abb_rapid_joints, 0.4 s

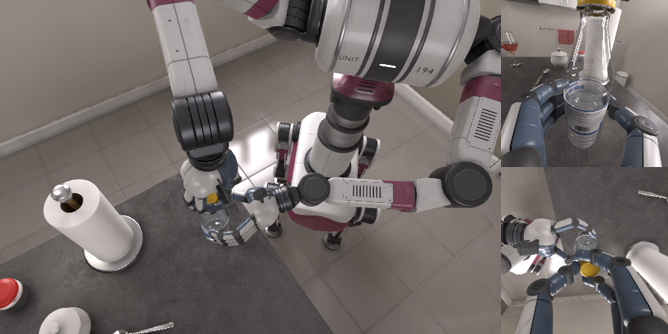R joints 146 37 33 92 -50 -74 76, 540 -309 217, 0 -1 -100, 68 -74 1, 24, tips 0 -14 143, 23 -4 139, 0 27 149, -23 2 142. L joints 68 -2 90 81 -5 22 -16, 542 -315 94, 45 -88 -18, -89 -46 1, 52, tips 0 37 144, 23 -31 146, 0 -32 146, -23 -33 146. Torso joints 235. Camera 799 -197 790, -51 -8 -86, -20 98 2
T_ROB_R: MoveAbsJ [145.7,37.1,32.7,92.5,-49.9,-73.9,76.0], vmax, fine, tool0;
T_ROB_R: g_MoveTo 23.8;
T_ROB_R: Set_thumb [0.0,-14.0,143.0];
T_ROB_R: Set_index [23.0,-3.6,139.2];
T_ROB_R: Set_middle [0.0,27.5,148.7];
T_ROB_R: Set_ring [-23.0,1.5,141.7];
T_ROB_L: MoveAbsJ [68.5,-1.9,89.5,80.9,-5.3,21.9,-16.0], vmax, fine, tool0;
T_ROB_L: g_MoveTo 51.5;
T_ROB_L: Set_thumb [0.0,36.9,143.9];
T_ROB_L: Set_index [23.0,-31.1,146.0];
T_ROB_L: Set_middle [0.0,-32.3,146.1];
T_ROB_L: Set_ring [-23.0,-33.1,145.6];
Set_torso [235.5];

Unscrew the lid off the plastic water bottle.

T_ROB_R: MoveAbsJ [145.6,38.5,33.5,92.9,-50.8,-74.4,75.8], vmax, fine, tool0;
T_ROB_R: g_MoveTo 29.8;
T_ROB_R: Set_thumb [0.0,-18.0,143.3];
T_ROB_R: Set_index [23.0,0.5,140.2];
T_ROB_R: Set_middle [0.0,31.0,148.9];
T_ROB_R: Set_ring [-23.0,5.8,142.6];
T_ROB_L: MoveAbsJ [68.2,-2.0,89.3,80.5,-5.8,20.8,-16.3], vmax, fine, tool0;
T_ROB_L: g_MoveTo 36.6;
T_ROB_L: Set_thumb [0.0,0.7,131.2];
T_ROB_L: Set_index [23.0,-10.4,140.4];
T_ROB_L: Set_middle [0.0,-12.0,141.3];
T_ROB_L: Set_ring [-23.0,-12.4,141.0];
